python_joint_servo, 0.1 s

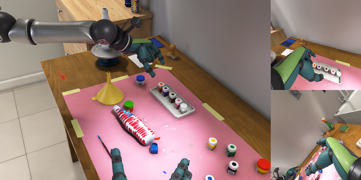R joints 22 16 -9 66 105 -49 1, 635 -124 246, 4 100 -4, 100 -4 -8, 96, tips 15 -12 123, 21 106 124, 4 106 125, -13 107 122, -28 104 102. L joints 11 15 -5 85 162 55 -83, 625 356 132, 58 -19 -79, -32 -95 0, 47, tips 15 -4 124, 15 -89 126, 6 -44 74, -10 -41 66, -21 -39 59. Camera 647 -408 611, -10 79 -60, 99 13 0
right.servo_j([0.383, 0.274, -0.155, 1.150, 1.828, -0.862, 0.025])
right.gripper.move(0.096)
right.move_thumb(0.015, -0.012, 0.123)
right.move_index(0.021, 0.106, 0.124)
right.move_middle(0.004, 0.106, 0.125)
right.move_ring(-0.013, 0.107, 0.122)
right.move_little(-0.028, 0.104, 0.102)
left.servo_j([0.200, 0.260, -0.087, 1.482, 2.828, 0.963, -1.447])
left.gripper.move(0.047)
left.move_thumb(0.015, -0.004, 0.124)
left.move_index(0.015, -0.089, 0.126)
left.move_middle(0.006, -0.044, 0.074)
left.move_ring(-0.010, -0.041, 0.066)
left.move_little(-0.021, -0.039, 0.059)

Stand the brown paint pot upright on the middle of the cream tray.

left.servo_j([0.193, 0.263, -0.085, 1.494, 2.830, 0.964, -1.447])
left.move_ring(-0.010, -0.040, 0.065)
